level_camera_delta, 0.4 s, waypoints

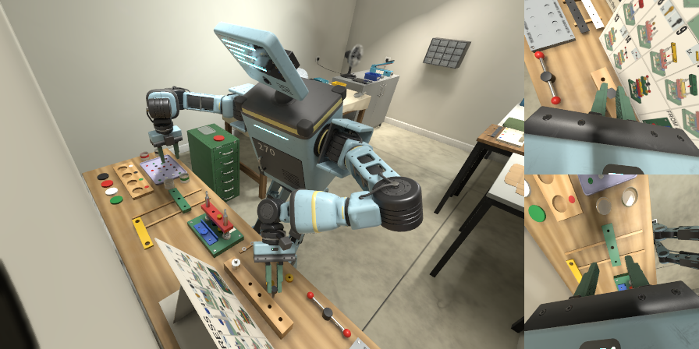R -349 539 858, 0 100 1, 79 -1 61, 47. L 65 639 372, 5 76 -65, -100 0 -7, 16. Base. Camera 761, 3 58 82, 100 -5 0

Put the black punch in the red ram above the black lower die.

R500500500 L434467623500538500493 B500500500
